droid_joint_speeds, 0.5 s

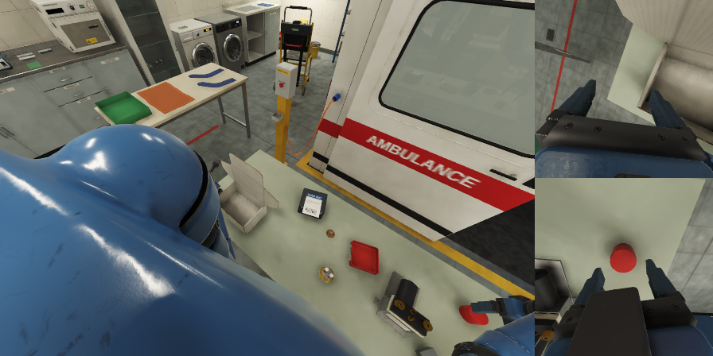R joints 32 37 59 0 -97 -48, 561 -521 86, 0 0 -100, 26 -97 0, 76. L joints 60 -9 130 0 -91 127, 273 549 153, 25 44 -86, 18 -90 -41, 94. Torso joints 730. Base. Camera 87 48 827, 46 39 -80, 65 -76 0

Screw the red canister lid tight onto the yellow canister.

[0.00, 0.02, -0.33, 0.00, 0.32, 0.00, 0.22, 0.00, 0.00, 0.00, 0.00, 0.00, 0.00, 0.00, 0.000, 0.000, 0.000, 0.000]
